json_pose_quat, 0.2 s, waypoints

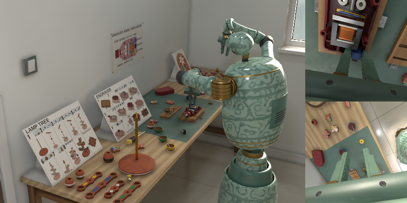R 456 -334 379, 20 -17 -97, -98 1 -20, 29. L 518 -81 61, -1 -1 -100, 96 27 -1, 22. Base. Camera -973 1906 1079, 63 -68 -38, -73 -68 1
{"right": {"position": [0.456, -0.334, 0.379], "rotation": [0.011, -0.691, 0.711, -0.131], "gripper": 0.029}, "left": {"position": [0.518, -0.081, 0.061], "rotation": [0.001, -0.603, -0.798, 0.006], "gripper": 0.022}, "base": [0.000, 0.000, 0.000]}

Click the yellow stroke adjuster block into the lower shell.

{"left": {"position": [0.517, -0.081, 0.061], "rotation": [0.001, -0.602, -0.798, 0.005], "gripper": 0.032}}
